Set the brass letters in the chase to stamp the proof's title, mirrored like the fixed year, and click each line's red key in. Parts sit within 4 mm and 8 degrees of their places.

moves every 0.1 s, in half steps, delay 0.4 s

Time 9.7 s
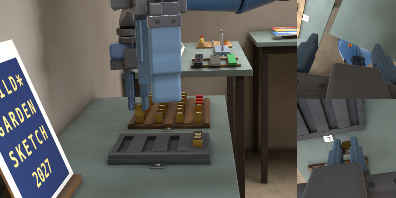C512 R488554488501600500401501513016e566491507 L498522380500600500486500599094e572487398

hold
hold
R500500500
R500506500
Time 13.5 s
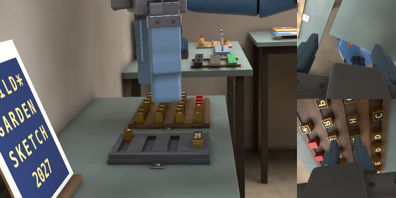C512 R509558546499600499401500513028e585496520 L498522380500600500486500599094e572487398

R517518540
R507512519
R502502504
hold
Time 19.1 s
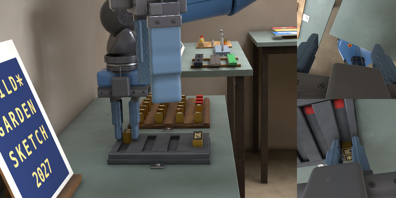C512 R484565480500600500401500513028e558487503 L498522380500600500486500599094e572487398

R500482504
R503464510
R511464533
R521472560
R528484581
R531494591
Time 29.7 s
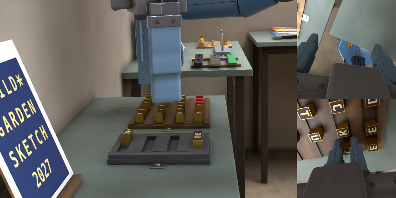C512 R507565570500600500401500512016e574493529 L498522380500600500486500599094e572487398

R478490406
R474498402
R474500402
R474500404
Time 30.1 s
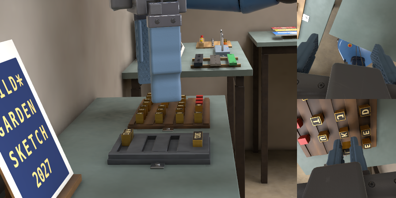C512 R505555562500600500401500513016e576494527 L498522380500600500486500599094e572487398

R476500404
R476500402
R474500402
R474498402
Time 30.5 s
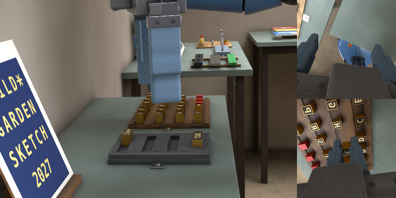C512 R500555540501600501401500512016e577495521 L498522380500600500486500599094e572487398

R476498402
R474500402
R474500402
R476498404
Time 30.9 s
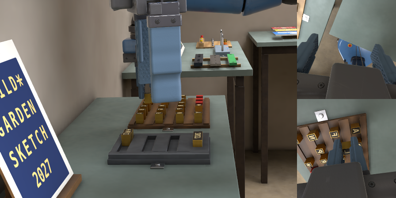C512 R494555518500600501401500512016e574494516 L498522380500600500486500599094e572487398

R476498404
R475502408
R479504418
R485510437
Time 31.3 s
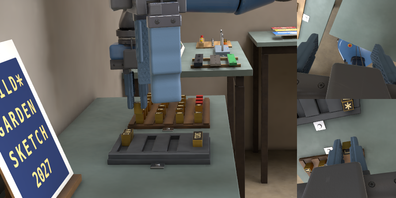C512 R489555496501600500401500513016e568492511 L498522380500600500486500599094e572487398

R491514457
R496510480
hold
hold
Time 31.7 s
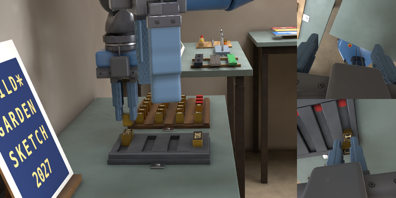C512 R484556476500600500401500512016e560488503 L498522380500600500486500599094e572487398

hold
hold
hold
R500516500
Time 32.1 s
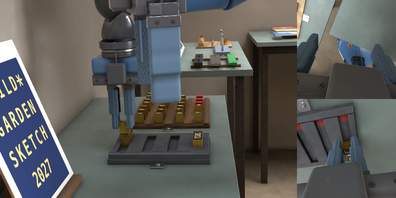C512 R483558472500600500401500513016e557486500 L498522380500600500486500599094e572487398

R500530502
R500528502500500502500
R500520502
R502514502
R500510500500500500512
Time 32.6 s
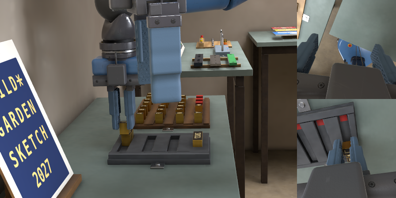C512 R483559472500600500401500512016e557486500 L498522380500600500486500599094e572487398

R500506500
hold
hold
hold
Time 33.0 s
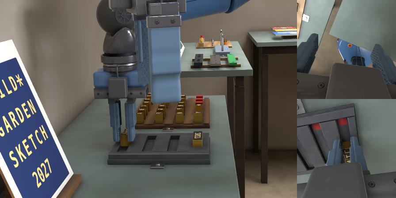C512 R483564473500600500401500512016e556486500 L498522380500600500486500599094e572487398

hold
hold
hold
R502480504
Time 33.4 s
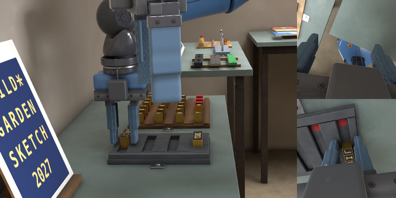C512 R483565473500600500401500513028e555485499 L498522380500600500486500599094e572487398

R501464512
R505466539
R510474569500502500500
R514484593500504500500
R517494606
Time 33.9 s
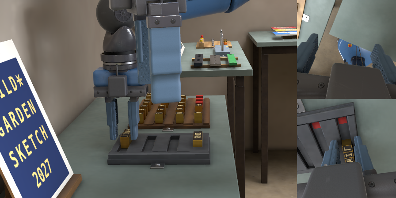C512 R483562473500600500401500512028e556486500 L498522380500600500486500599094e572487398

R517500608500504500500
R515502606
R517500606502502498500
R517500608502502498500
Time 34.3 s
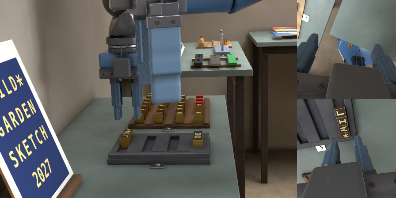C512 R485557490500600500401500514028e562490506 L498522380500600500486500599094e572487398

R515500608502504500500
R515500606
R516502600500502500500
R515506590500504500500
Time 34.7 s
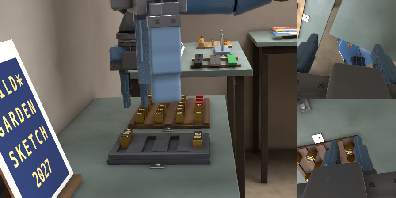C512 R489557514500600500401500516028e568492514 L498522380500600500486500599094e572487398

R510512569
R506516545502502500500
R504512520
hold
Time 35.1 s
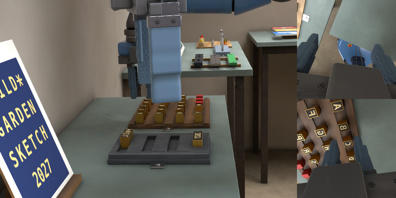C512 R492558537500600499402500518028e570493520 L498522380500600500486500599094e572487398

R500500500
hold
R500500500
R500510500
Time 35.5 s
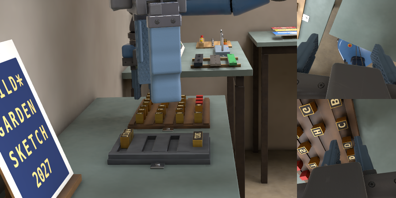C512 R493561545500600500402500520028e570493523 L498522380500600500486500599094e572487398

R500522500
R500520500
R500514500500500500472
R500508500
R500504500
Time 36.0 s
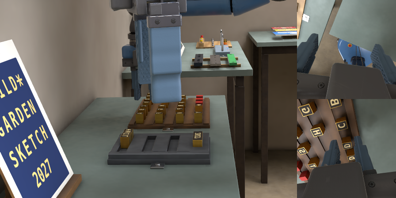C512 R493562545500600500402500520028e569492523 L498522380500600500486500599094e572487398

R500502500
hold
hold
hold
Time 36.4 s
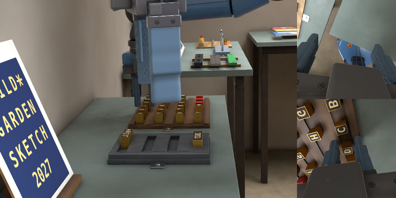C512 R493565545500600500402500520028e569492524 L498522380500600500486500599094e572487398

hold
R500480500
R500460496
R496450474500498500500
R492452447
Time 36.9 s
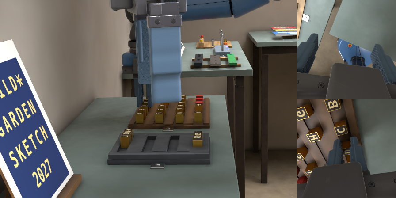C512 R493566545500600500402500520016e569492524 L498522380500600500486500599094e572487398

R490470423500498500500
R488490407500498500500
R486498401500498500500
R484498400498498500500
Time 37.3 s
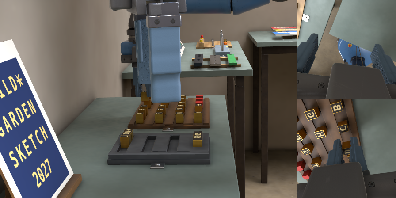C512 R492557541500600500402500519016e570493523 L498522380500600500486500599094e572487398

R484500400498496500500
R486500401
R486498401500498500500
R486498401500498500500
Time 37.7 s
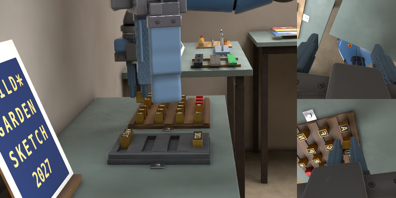C512 R490555521500600501402500518016e570493517 L498522380500600500486500599094e572487398

R486500401498498500500
R484500402498496500500
R486502407
R489504415
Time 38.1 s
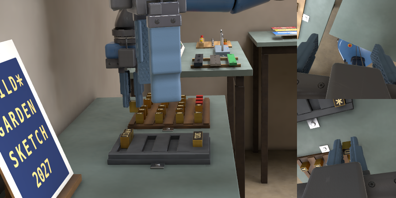C512 R487555498500600501401500516016e566492511 L498522380500600500486500599094e572487398

R493510435498498500500
R493514457
R498508480
R500502496
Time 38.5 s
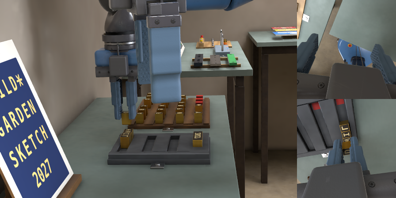C512 R484555477500600501401500514016e560488503 L498522380500600500486500599094e572487398

hold
hold
R500514502
R500530502500498502500
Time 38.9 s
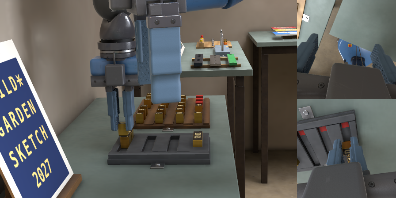C512 R483557469500600500401500513016e556485498 L498522380500600500486500599094e572487398

R500528502
R500520502
R500514502
R500510502500500500512
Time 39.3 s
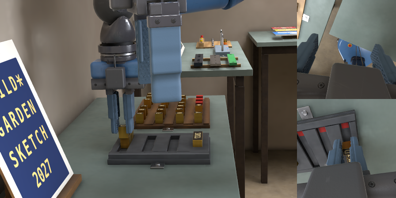C512 R483560469500600500401500513016e555485498 L498522380500600500486500599094e572487398

R500506502
hold
hold
hold
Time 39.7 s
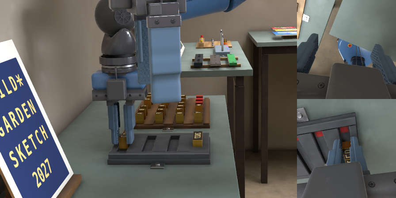C512 R482564469500600500401500512016e555485498 L498522380500600500486500599094e572487398

R502500500
hold
hold
hold
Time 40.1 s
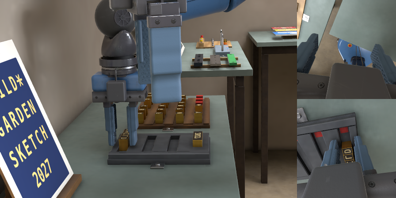C512 R482565470500600500401500512028e554484498 L498522380500600500486500599094e572487398

R502482502
R503466508
R518466528
R534472549
R547484568
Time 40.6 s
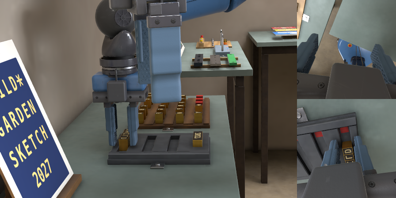C512 R483565470500600500401500512028e554485498 L498522380500600500486500599094e572487398

R554494577
R558500579
R556500579
R554500579
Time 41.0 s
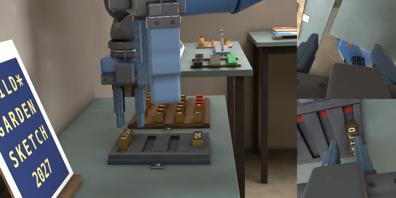C512 R487558477499600500401499512028e562489502 L498522380500600500486500599094e572487398

R554502579
R556502579
R556500579
R556500579
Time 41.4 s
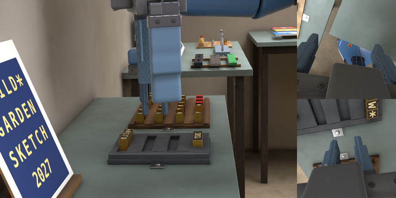C512 R500557495499600499401499512028e577495510 L498522380500600500486500599094e572487398

R554500577502502498500
R550502572
R545508566
R534514549
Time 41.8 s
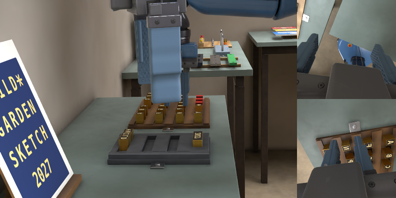C512 R512557513499600499401499512028e590497515 L498522380500600500486500599094e572487398

R523518532
R511512517
hold
R500500500
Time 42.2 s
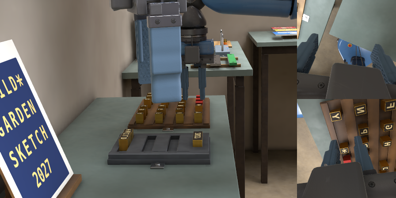C512 R522559528500600500401500513028e600497515 L498522380500600500486500599094e572487398

hold
hold
hold
R500510498
R500522498
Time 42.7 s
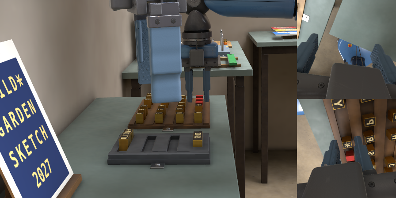C512 R524561531500600500401500513028e602497514 L498522380500600500486500599094e572487398

R500522500
R500514500500500500472
R500508500
R500504500
R500502500
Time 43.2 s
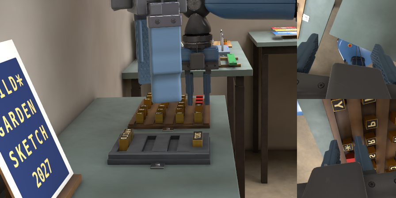C512 R525563531500600500401500513028e602497514 L498522380500600500486500599094e572487398

hold
hold
hold
hold
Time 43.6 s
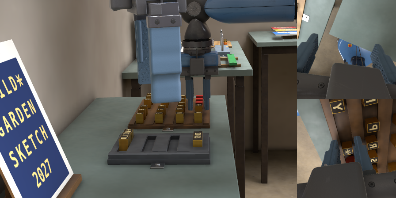C512 R524566531500600500401500513020e602497514 L498522380500600500486500599094e572487398

R500480500
R498460496
R486450477
R472452456
R455468434
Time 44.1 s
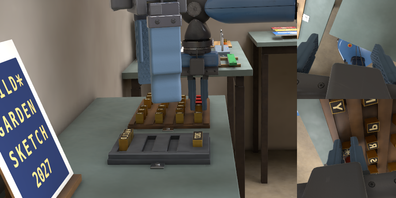C512 R524565531500600500401500513016e602497514 L498522380500600500486500599094e572487398

R446490419
R443498415
R443500415
R445500415
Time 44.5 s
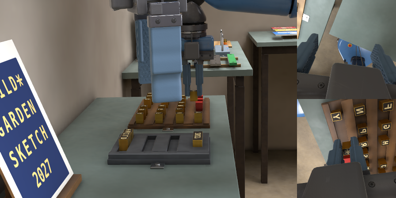C512 R520555524500600501401500513016e600497515 L498522380500600500486500599094e572487398

R445498413
R443498413
R443498415
R445500415
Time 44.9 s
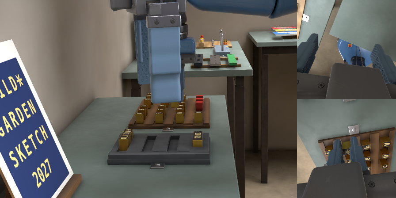C512 R508555505501600501401501513016e589497514 L498522380500600500486500599094e572487398

R445500415
R448500420
R454502428
R464510445
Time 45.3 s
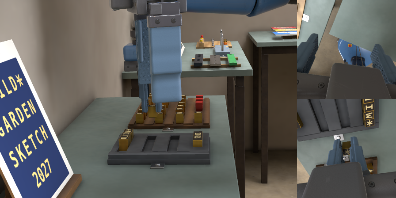C512 R495554486501600501401501513016e574494509 L498522380500600500486500599094e572487398

R477514464
R489508483
hold
hold
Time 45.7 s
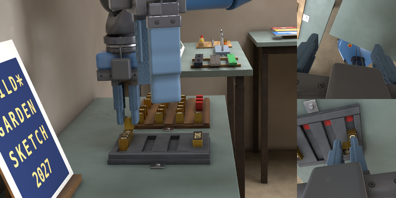C512 R484555469501600500401501513016e559487500 L498522380500600500486500599094e572487398

hold
R500500500
R500510500
R500526502500500502500
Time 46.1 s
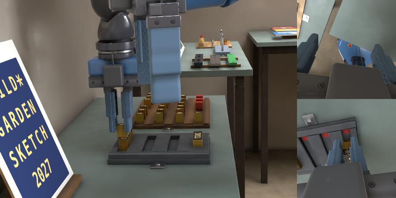C512 R482557465500600500401500513016e554484496 L498522380500600500486500599094e572487398

R500532502
R500526502
R500516502
R500512502
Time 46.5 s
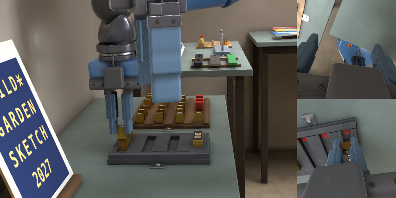C512 R482559465500600500401500513016e554484496 L498522380500600500486500599094e572487398

R500508500500500500512
hold
hold
hold
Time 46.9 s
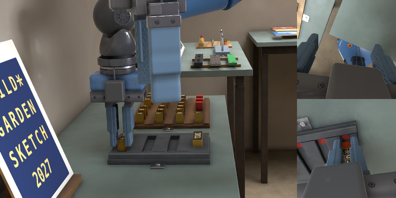C512 R482564466500600500401500513016e553483496 L498522380500600500486500599094e572487398

hold
hold
hold
hold
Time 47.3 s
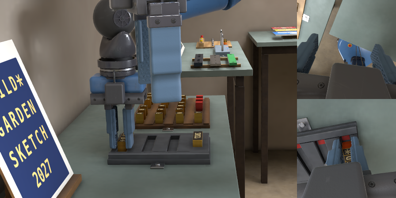C512 R482565466500600500401500513026e553483496 L498522380500600500486500599094e572487398

R502484502
R501468508
R510466529
R520470554
R528484575
R529494587
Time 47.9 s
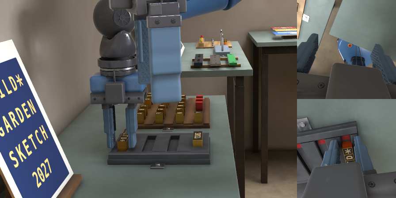C512 R482564466499600500401499513028e553483496 L498522380500600500486500599094e572487398

R531500591
R531500591
R531500589
R531500587
